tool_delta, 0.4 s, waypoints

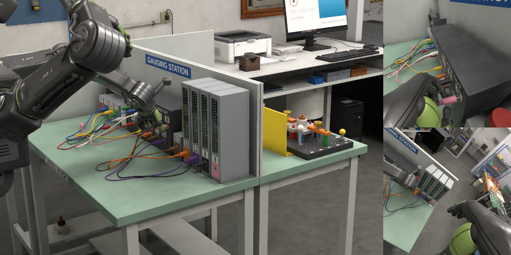R -232 270 1432, 0 100 0, 85 0 53, 96, tips 15 -12 123, 21 106 124, 4 106 125, -13 107 122, -28 104 102. L -120 618 1853, 45 86 22, 52 -5 -85, 7, tips 14 -32 105, 18 -63 108, 6 -44 65, -10 -42 58, -22 -41 52. Base. Camera 710, -1 31 95, 100 3 0

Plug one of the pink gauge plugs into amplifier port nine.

R500500500t500500500 L502498499500500500494t503496501i500504499m500501509r500502508l500502507
